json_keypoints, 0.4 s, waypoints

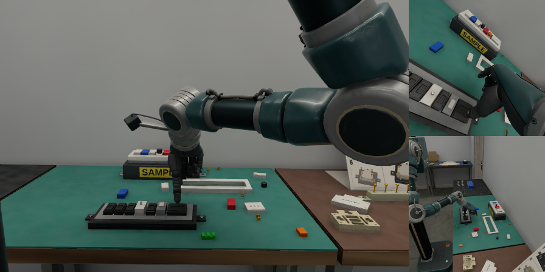R 410 -128 56, -1 1 -100, 100 1 -1, 59, tips 15 -2 124, 15 100 125, 6 43 74, -10 40 66, -21 39 60. Base. Camera -224 -176 309, 98 -1 -19, -1 -100 2
{"arm": {"points": [410.9, -128.6, 176.0, 370.8, -128.3, 56.2, 449.7, -127.5, 55.8], "thumb": [15.0, -2.5, 124.4], "index": [15.1, 99.5, 125.4], "middle": [6.3, 43.4, 74.2], "ring": [-9.7, 40.3, 65.7], "little": [-21.1, 38.8, 59.9]}, "base": [0.0, 0.0, 0.000]}

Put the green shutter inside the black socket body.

{"arm": {"points": [376.8, -147.8, 181.0, 350.7, -147.7, 61.1, 401.2, -145.9, 60.8], "thumb": [16.1, 16.3, 107.1], "index": [16.2, 78.2, 107.5], "middle": [6.4, 43.6, 73.8], "ring": [-9.8, 40.3, 65.5], "little": [-20.8, 38.7, 59.8]}, "base": [-0.1, 0.0, 0.000]}
